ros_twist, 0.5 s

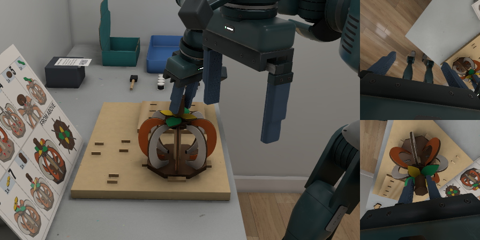R 382 -268 176, 8 -25 -97, 96 29 1, 30. L 512 94 339, 0 0 -100, 0 -100 0, 110. Base. Camera 820 475 563, -45 -77 -44, -87 50 2

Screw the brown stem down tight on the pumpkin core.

right_twist: {linear: {x: 0.001, y: 0.000, z: 0.002}, angular: {x: 0.06, y: 0.04, z: 0.02}}
right_gripper: {position: 0.042}
left_twist: {linear: {x: 0.000, y: 0.000, z: 0.000}, angular: {x: 0.00, y: 0.00, z: 0.00}}
left_gripper: {position: 0.110}
cmd_vel: {linear: {x: 0.000, y: 0.000}, angular: {z: 0.000}}
